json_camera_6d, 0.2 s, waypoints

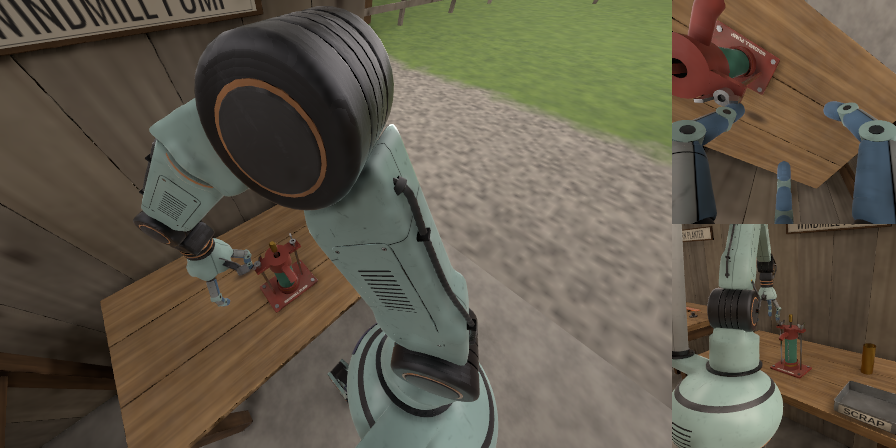R -279 141 578, -1 60 80, -77 51 -39, 100, tips 0 -58 147, 50 29 147, -50 29 147. Base. Camera 796, 0 -61 -79
{"arm": {"position": [-0.279, 0.141, 0.578], "rotation": [0.639, 0.615, -0.463, -0.769, 0.506, -0.390], "gripper": 0.100, "thumb": [0.000, -0.058, 0.147], "index": [0.050, 0.029, 0.147], "middle": [-0.050, 0.029, 0.147]}, "base": [0.000, 0.000, 0.000]}

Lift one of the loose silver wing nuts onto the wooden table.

{"arm": {"position": [-0.280, 0.138, 0.576], "rotation": [0.639, 0.615, -0.463, -0.769, 0.506, -0.390], "gripper": 0.089, "thumb": [0.000, -0.050, 0.147], "index": [0.043, 0.025, 0.147], "middle": [-0.043, 0.025, 0.147]}, "base": [0.000, 0.000, 0.000]}
